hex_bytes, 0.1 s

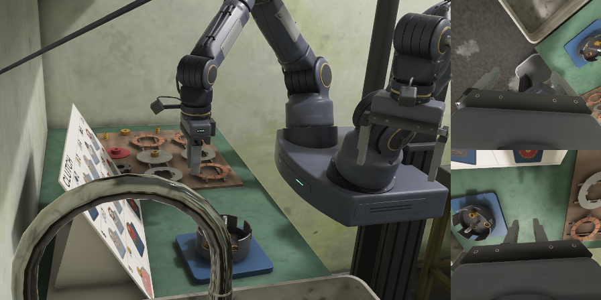R -47 472 1084, 0 100 -1, -28 1 96, 30. L 319 331 812, 0 100 0, -88 0 48, 110. Base. Camera 611, 2 37 93, 100 -6 0

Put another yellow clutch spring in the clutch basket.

7F6937808800800800B9E800800800800800800000800800800
